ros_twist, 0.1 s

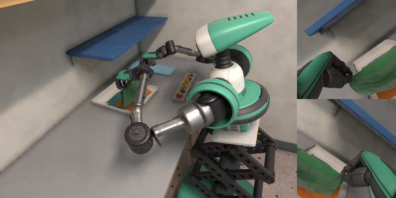R 564 -106 192, 34 10 -94, 94 5 34, 0, tips 14 40 125, 21 52 126, 4 50 126, -12 48 122, -28 49 109. L 565 101 192, 35 -12 -93, -93 8 -36, 0, tips 15 -39 125, 23 -51 126, 4 -51 126, -13 -47 121, -28 -49 109. Base. Camera -33 888 760, 41 -72 -56, -88 -47 -5

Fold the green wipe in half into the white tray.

right_twist: {linear: {x: -0.003, y: -0.003, z: -0.001}, angular: {x: 0.00, y: 0.00, z: 0.00}}
right_gripper: {position: 0.000}
right_thumb: {thumb_x: 0.000, thumb_y: 0.000, thumb_z: 0.000}
right_index: {index_x: 0.000, index_y: 0.000, index_z: 0.000}
right_middle: {middle_x: 0.000, middle_y: 0.000, middle_z: 0.000}
right_ring: {ring_x: 0.000, ring_y: 0.000, ring_z: 0.000}
right_little: {little_x: 0.000, little_y: 0.000, little_z: 0.000}
left_twist: {linear: {x: 0.000, y: 0.000, z: 0.000}, angular: {x: 0.00, y: 0.00, z: 0.00}}
left_gripper: {position: 0.000}
left_thumb: {thumb_x: 0.000, thumb_y: 0.000, thumb_z: 0.000}
left_index: {index_x: 0.000, index_y: 0.000, index_z: 0.000}
left_middle: {middle_x: 0.000, middle_y: 0.000, middle_z: 0.000}
left_ring: {ring_x: 0.000, ring_y: 0.000, ring_z: 0.000}
left_little: {little_x: 0.000, little_y: 0.000, little_z: 0.000}
cmd_vel: {linear: {x: 0.000, y: 0.000}, angular: {z: 0.00}}
